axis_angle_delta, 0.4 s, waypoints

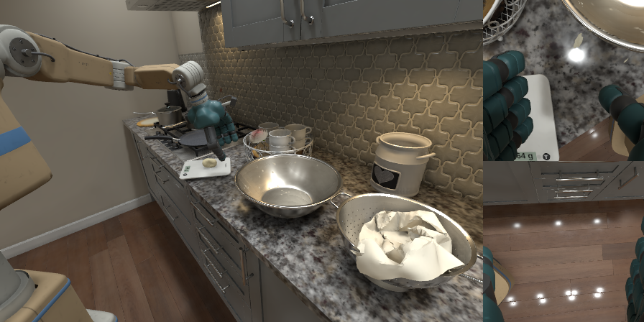R 647 -250 198, 39 23 -89, 65 -76 9, 156, tips 0 -96 181, 43 93 184, 14 93 184, -14 93 184, -43 93 184. L 413 532 168, 25 17 -95, 11 -98 -15, 79, tips 0 54 180, 43 -51 184, 14 -51 184, -14 -51 184, -43 -51 184. Camera 633 -219 479, -18 88 -44, 98 16 -8

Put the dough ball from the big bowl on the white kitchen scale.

done
